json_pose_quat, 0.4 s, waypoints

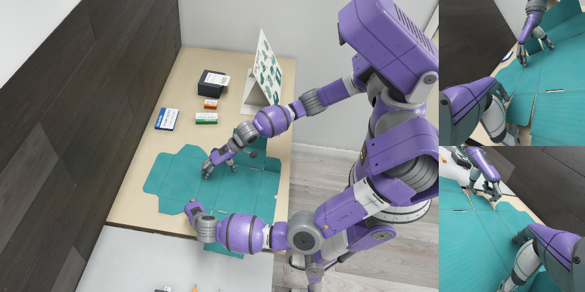R 505 -66 15, 3 1 -100, 90 44 3, 96, tips 15 -11 123, 21 106 124, 3 106 125, -12 107 121. L 554 150 9, 11 -15 -98, -55 82 -18, 31, tips 14 -14 108, 16 -78 107, 6 -44 74, -10 -40 66. Base. Camera 390 756 1147, 9 -65 -76, -99 -16 1
{"right": {"position": [0.505, -0.066, 0.015], "rotation": [0.009, 0.529, 0.848, 0.011], "gripper": 0.096, "thumb": [0.015, -0.011, 0.123], "index": [0.021, 0.106, 0.124], "middle": [0.003, 0.106, 0.125], "ring": [-0.012, 0.107, 0.121]}, "left": {"position": [0.554, 0.150, 0.009], "rotation": [0.030, -0.289, 0.953, -0.085], "gripper": 0.031, "thumb": [0.014, -0.014, 0.108], "index": [0.016, -0.078, 0.107], "middle": [0.006, -0.044, 0.074], "ring": [-0.010, -0.040, 0.066]}, "base": [0.000, 0.000, 0.000]}

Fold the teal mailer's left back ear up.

{"right": {"position": [0.500, -0.069, 0.004], "rotation": [0.001, 0.533, 0.846, 0.000], "gripper": 0.085, "thumb": [0.016, -0.006, 0.124], "middle": [0.004, 0.090, 0.127], "ring": [-0.012, 0.106, 0.121]}, "left": {"position": [0.553, 0.125, 0.044], "rotation": [0.029, -0.301, 0.949, -0.087], "gripper": 0.028, "thumb": [0.018, -0.018, 0.106], "index": [0.015, -0.078, 0.108], "middle": [0.006, -0.043, 0.074]}, "base": [0.000, 0.000, -0.001]}
